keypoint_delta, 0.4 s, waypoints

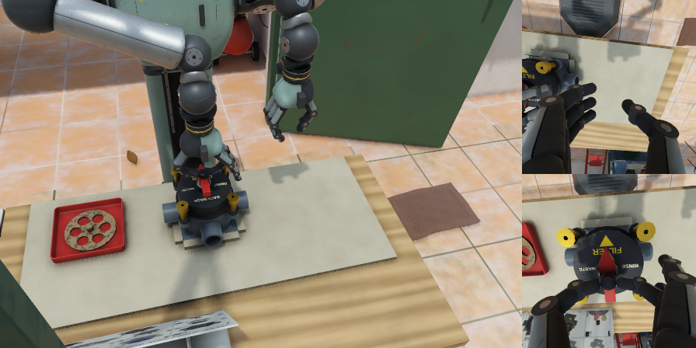R -103 749 692, 0 100 1, 97 0 25, 20, tips 0 -21 129, 23 78 145, 0 17 131, -23 78 145. L 99 676 785, 0 100 1, 96 -1 28, 38, tips 0 28 145, 23 -27 147, 0 -27 147, -23 -27 146. Base. Camera 930, 3 73 68, 100 -4 0

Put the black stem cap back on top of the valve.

R499484501474499492522501504t500487501i500519489m500514500r500517490 L500500501503501500494500497t500501500i500499500m500500500r500500500 B500500500
